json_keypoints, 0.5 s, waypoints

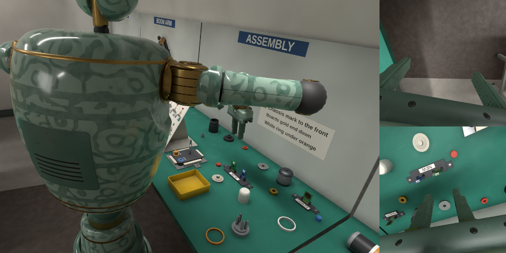R 363 -390 183, 5 -6 -100, 80 60 0, 36. L 401 400 180, 0 1 -100, -42 91 0, 110. Base. Camera -535 -384 623, 88 19 -44, 25 -97 8
{"right": {"points": [356.9, -382.1, 302.4, 340.3, -406.4, 182.8, 384.8, -373.1, 182.7]}, "left": {"points": [400.8, 399.5, 300.5, 373.7, 459.2, 180.8, 427.7, 341.0, 180.1]}, "base": [0.0, 0.0, 0.000]}

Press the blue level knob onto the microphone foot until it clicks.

{"right": {"points": [319.0, -503.6, 301.1, 292.0, -520.3, 182.1, 347.3, -514.7, 181.7]}, "left": {"points": [400.8, 399.6, 300.4, 373.7, 459.4, 180.8, 427.8, 341.2, 180.0]}}
